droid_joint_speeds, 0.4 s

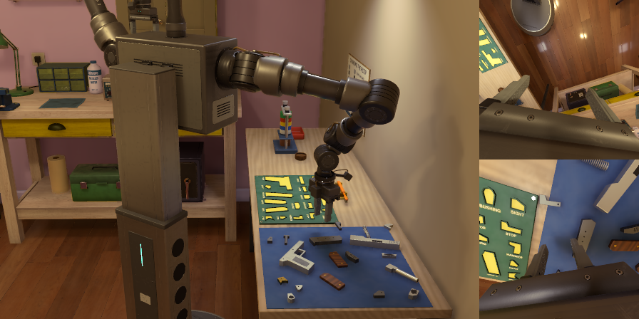R joints 66 76 -121 123 -43 -32 -28, 242 -443 64, 0 0 -100, -46 -89 0, 45. L joints -4 139 22 116 -74 49 135, 366 429 578, 0 0 -100, 0 100 0, 110. Torso joints 865. Base. Camera -1204 -1049 863, 78 51 -36, 54 -84 0

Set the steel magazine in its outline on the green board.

[-0.29, 0.19, -0.06, -0.16, 0.48, 0.06, 0.22, 0.59, -0.01, 0.00, 0.00, -0.01, 0.00, 0.00, 0.00, 0.00, 0.000, 0.000, 0.000, 0.000]
